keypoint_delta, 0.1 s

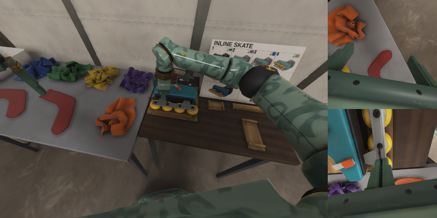R -2 400 376, -4 100 -1, -3 -2 -100, 3. L -366 208 183, 0 100 0, -81 0 -59, 110. Base. Camera 1316, 0 80 61, 100 0 0

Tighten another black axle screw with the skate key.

R500500500500500496500500505 L500500500 B500500500
